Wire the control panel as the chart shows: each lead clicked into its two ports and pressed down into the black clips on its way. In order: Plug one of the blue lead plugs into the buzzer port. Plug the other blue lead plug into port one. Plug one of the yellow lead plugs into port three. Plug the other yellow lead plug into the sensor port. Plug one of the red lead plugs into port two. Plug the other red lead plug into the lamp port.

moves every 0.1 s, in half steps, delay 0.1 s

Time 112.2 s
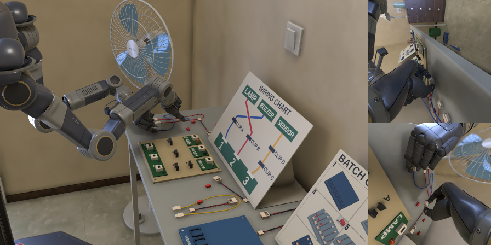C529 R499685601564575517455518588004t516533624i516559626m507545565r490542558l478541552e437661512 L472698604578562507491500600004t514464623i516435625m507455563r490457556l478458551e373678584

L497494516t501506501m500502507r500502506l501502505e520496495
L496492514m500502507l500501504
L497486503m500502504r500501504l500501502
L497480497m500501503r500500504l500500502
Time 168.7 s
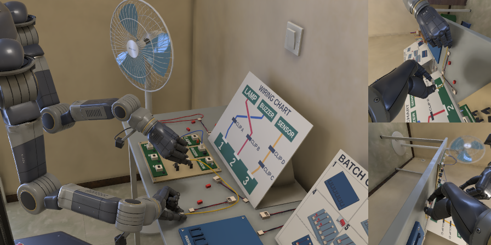C529 R501696479578558524470500596002t515535624i516560626m506544566r490541558l479540553e405676473 L504671510575562523471500596003t516467624i516441626m506455565r490458557l478459552e395663557

R506438504t501507498i500493498r499501499l500501499e512494479 L495460504
R508434506498500501500m500500499r499502500 L493458505499500498500
R506434506m500500501l500500501 L491460505
R505432509499500503500 L488460508t500493498
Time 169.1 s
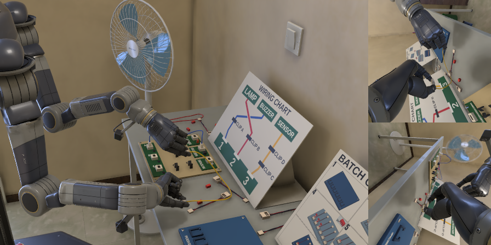C529 R503683479578559523471501596003t515535624i515560626m507545564r490542557l478541551e408675469 L503663511576561523471500596003t516467624i516441626m506455565r490458557l478459552e397661556

R501436510 L485458512
R500440511499500503500 L483462512
R498446511499500504500 L484466510
R496454512 L484472510e497496492
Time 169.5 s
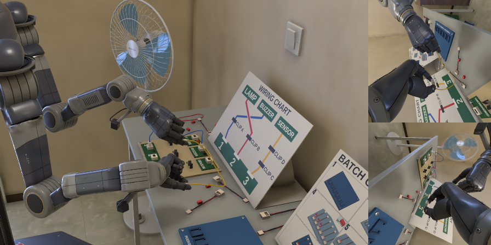C529 R503670481576561523471501596003t515535624i515560626m507544565r490543558l478541552e413672465 L500655513576561523471500596003t516467624i516441626m506455565r490458557l478459552e397661555

R496468508 L487480507
R497484503500500500500
L496498501
hold
